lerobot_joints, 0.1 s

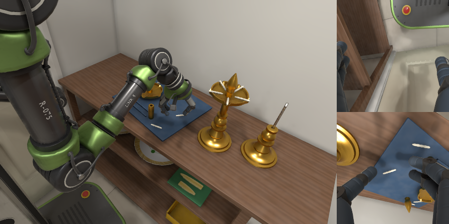R joints -10 -6 125 -30 -87 -122, 475 -195 955, 18 12 -98, -63 78 -2, 47, tips 0 -33 145, 12 32 146, -12 32 147. L joints -11 -35 100 0 -95 0, 159 206 677, 17 -3 -98, -97 17 -17, 126, tips 0 75 145, 12 -74 147, -12 -74 147. Torso joints 674. Base. Camera 31 -569 1466, 55 51 -67, 72 -69 7
{"right_j1.pos": -9.9, "right_j2.pos": -6.4, "right_j3.pos": 125.3, "right_j4.pos": -29.8, "right_j5.pos": -86.8, "right_j6.pos": -121.7, "right_grip.pos": 38, "right_thumb_x.pos": 0.0, "right_thumb_y.pos": -32.9, "right_thumb_z.pos": 145.3, "right_index_x.pos": 11.5, "right_index_y.pos": 31.6, "right_index_z.pos": 146.3, "right_middle_x.pos": -11.5, "right_middle_y.pos": 31.7, "right_middle_z.pos": 146.9, "left_j1.pos": -10.5, "left_j2.pos": -35.0, "left_j3.pos": 100.2, "left_j4.pos": 0.3, "left_j5.pos": -95.2, "left_j6.pos": 0.4, "left_grip.pos": 100, "left_thumb_x.pos": 0.0, "left_thumb_y.pos": 75.2, "left_thumb_z.pos": 145.4, "left_index_x.pos": 11.5, "left_index_y.pos": -74.1, "left_index_z.pos": 146.5, "left_middle_x.pos": -11.5, "left_middle_y.pos": -74.1, "left_middle_z.pos": 146.5, "t1.pos": 674.0, "forward.pos": 0.0, "left.pos": 0.0, "turn_left.pos": 0.0}

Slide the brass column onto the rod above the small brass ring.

{"right_j1.pos": -23.8, "right_j2.pos": -0.1, "right_j3.pos": 118.2, "right_j4.pos": -36.2, "right_j5.pos": -96.4, "right_j6.pos": -118.7, "right_grip.pos": 38, "right_thumb_x.pos": 0.0, "right_thumb_y.pos": -32.1, "right_thumb_z.pos": 145.0, "right_index_x.pos": 11.5, "right_index_y.pos": 32.0, "right_index_z.pos": 146.3, "right_middle_x.pos": -11.5, "right_middle_y.pos": 31.6, "right_middle_z.pos": 147.0, "left_j1.pos": -10.4, "left_j2.pos": -35.0, "left_j3.pos": 100.2, "left_j4.pos": 0.3, "left_j5.pos": -95.2, "left_j6.pos": 0.3, "left_grip.pos": 100, "left_thumb_x.pos": 0.0, "left_thumb_y.pos": 75.2, "left_thumb_z.pos": 145.4, "left_index_x.pos": 11.5, "left_index_y.pos": -74.1, "left_index_z.pos": 146.5, "left_middle_x.pos": -11.5, "left_middle_y.pos": -74.1, "left_middle_z.pos": 146.5, "t1.pos": 674.0, "forward.pos": 0.0, "left.pos": 0.0, "turn_left.pos": 0.0}
